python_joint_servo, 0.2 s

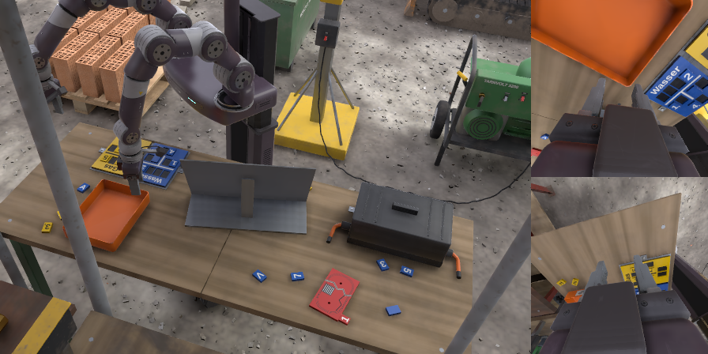R joints 3 41 21 72 0 47 56, 540 -211 194, -1 0 -100, -85 -53 1, 50. L joints -2 35 31 96 2 18 -35, 429 173 107, 0 -1 -100, -57 -82 1, 50. Torso joints 842. Base. Camera 832 1311 1270, -46 -56 -69, -80 60 5
right.servo_j([0.045, 0.711, 0.366, 1.256, -0.002, 0.813, 0.969])
right.gripper.move(0.050)
left.servo_j([-0.038, 0.616, 0.540, 1.669, 0.032, 0.320, -0.604])
left.gripper.move(0.050)
torso.move(0.842)
base.move(0.000, 0.000, 0.000)

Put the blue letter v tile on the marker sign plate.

right.servo_j([0.044, 0.712, 0.365, 1.255, -0.003, 0.813, 0.970])
left.servo_j([0.128, 0.679, 0.499, 1.581, 0.000, 0.389, -0.642])
